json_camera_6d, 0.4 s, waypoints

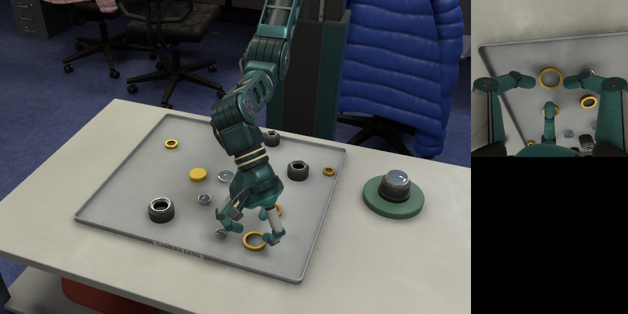R 41 144 1000, 2 80 60, -57 -48 67, 50, tips 0 -33 138, 29 17 138, -29 17 138. Base. Camera 755, -1 -80 -60
{"arm": {"position": [0.041, 0.144, 1.000], "rotation": [-0.822, 0.355, -0.445, -0.569, -0.482, 0.666], "gripper": 0.050, "thumb": [0.000, -0.033, 0.138], "index": [0.029, 0.017, 0.138], "middle": [-0.029, 0.017, 0.138]}, "base": [0.000, 0.000, 0.000]}

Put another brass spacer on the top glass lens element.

{"arm": {"position": [0.041, 0.176, 1.024], "rotation": [-0.822, 0.354, -0.446, -0.569, -0.482, 0.666], "gripper": 0.050, "thumb": [0.000, -0.034, 0.138], "index": [0.028, 0.016, 0.138], "middle": [-0.029, 0.016, 0.138]}, "base": [0.000, 0.000, 0.000]}
